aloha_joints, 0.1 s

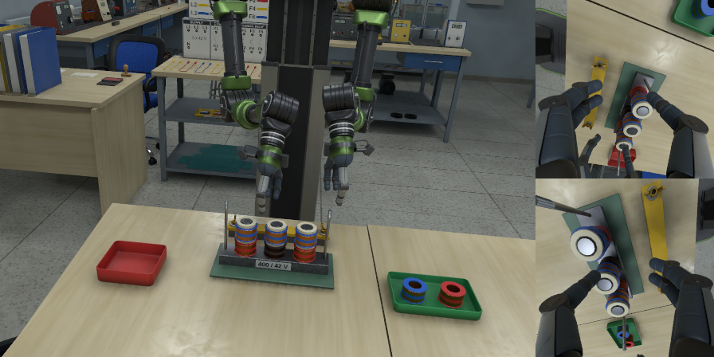R joints -26 13 99 -23 -80 -145, 552 -34 930, -2 0 -100, -98 20 2, 67, tips 0 -43 146, 12 42 147, -12 41 147. L joints -14 7 112 -16 -83 -157, 534 137 962, -2 0 -100, 98 21 -2, 61, tips 0 39 145, 12 -38 147, -12 -38 147. Torso joints 681. Base. Camera 1636 35 1491, -91 -6 -42, -9 99 5
[-0.249, 0.116, 1.960, -0.288, -1.453, -2.736, 0.48, 0.000, 0.039, 0.145, 0.012, -0.038, 0.147, -0.012, -0.038, 0.147, -0.460, 0.223, 1.723, -0.407, -1.399, -2.523, 0.53, 0.000, -0.043, 0.146, 0.012, 0.042, 0.147, -0.012, 0.041, 0.147, 0.681, 0.000, 0.000, 0.000]

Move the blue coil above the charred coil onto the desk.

[-0.179, 0.200, 1.855, -0.330, -1.431, -2.687, 0.48, 0.000, 0.040, 0.146, 0.012, -0.038, 0.147, -0.012, -0.038, 0.147, -0.482, 0.361, 1.486, -0.485, -1.347, -2.364, 0.53, 0.000, -0.043, 0.145, 0.012, 0.042, 0.147, -0.012, 0.042, 0.147, 0.681, 0.000, 0.000, 0.000]
